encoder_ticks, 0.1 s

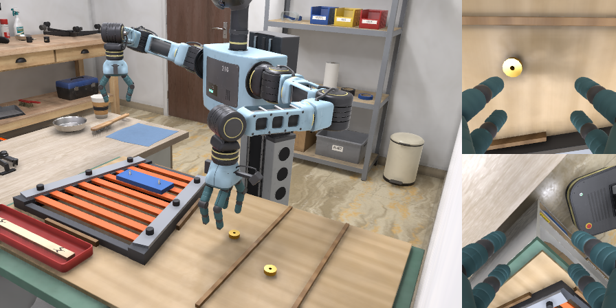R joints 111 64 -93 118 -74 100 75, 400 -240 198, 0 0 -100, -94 34 0, 60, tips 19 -38 131, 19 38 131, -19 37 131, -19 -38 131. L joints 92 85 -91 94 -89 91 34, 430 482 94, 0 -1 -100, 91 42 0, 65, tips 19 41 131, 19 -40 131, -19 -41 131, -19 40 131. Torso joints 659. Base. Camera 914 1172 587, -54 -75 -38, -82 57 4
3316,2779,990,3395,1206,3182,2903,60,19,-38,131,19,38,131,-19,37,131,-19,-38,131,3097,3013,1013,3121,1033,3082,2436,65,19,41,131,19,-40,131,-19,-41,131,-19,40,131,659,0,0,2048

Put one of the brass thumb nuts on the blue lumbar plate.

3316,2778,990,3395,1206,3182,2903,60,19,-38,131,19,38,132,-19,38,131,-19,-38,131,3083,3031,1025,2973,1023,3081,2270,65,19,41,131,19,-40,131,-19,-41,131,-19,41,131,659,0,0,2048
